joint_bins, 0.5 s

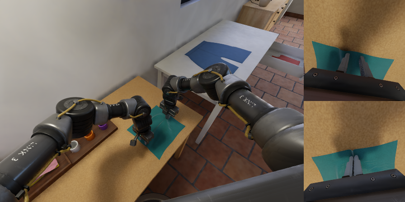R joints 75 11 -126 53 -49 10 14, 591 -219 793, 0 1 -100, -81 -59 0, 2. L joints 67 -11 -110 61 -66 -12 109, 460 -41 806, 0 0 -100, 81 59 0, 30. Torso joints 854. Base. Head -12 50. Camera 124 -15 1546, 63 -13 -77, -21 -98 0

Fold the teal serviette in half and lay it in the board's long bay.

128 128 128 128 128 128 128 4 130 130 130 133 125 127 131 81 128 128 128 128 128 128
